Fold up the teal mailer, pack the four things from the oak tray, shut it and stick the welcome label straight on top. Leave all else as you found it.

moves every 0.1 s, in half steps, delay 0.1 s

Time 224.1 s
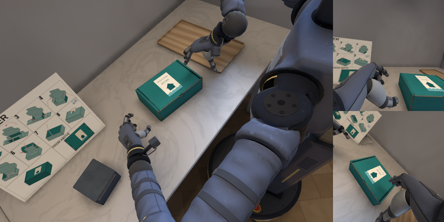C557 R512655397501600500412501548096t515487623i521606624m504606625r487607622l472602604e548603465 L451671348520558579578540451042t515492625i515415626m506456574r490460566l478461559e490608243

hold
hold
hold
R502500500
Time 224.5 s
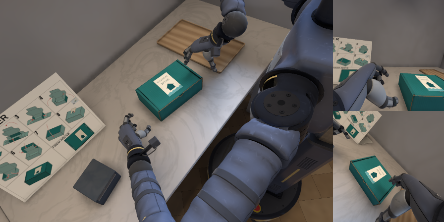C557 R512655397501600500412501548096t515487623i521606624m504606625r487607622l472601604e548603465 L451671348520558579578540451042t515492625i515415626m506456574r490460566l478461559e490608243

hold
hold
hold
hold
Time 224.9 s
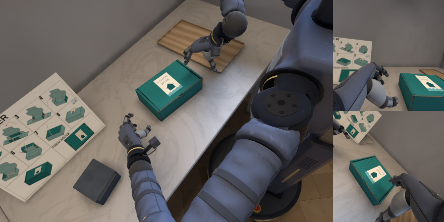C557 R512655397501600500412501548096t515487623i521606624m504606625r487607622l472601604e548603465 L451671348520558579578540451042t515492625i515415626m506456574r490460566l478461559e490608243

done
